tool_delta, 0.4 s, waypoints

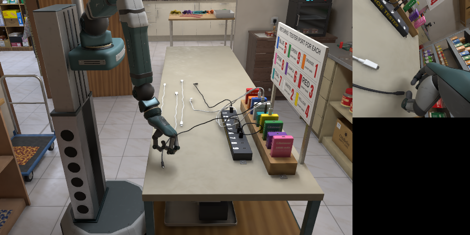R -53 594 881, -16 95 -28, 86 0 -51, 10, tips 18 29 107, 17 65 108, 6 43 74. Base. Camera 639, -1 45 89, 100 1 0

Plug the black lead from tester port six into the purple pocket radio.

R505497551496496503501t500500500i500500500m500500500 B500500500
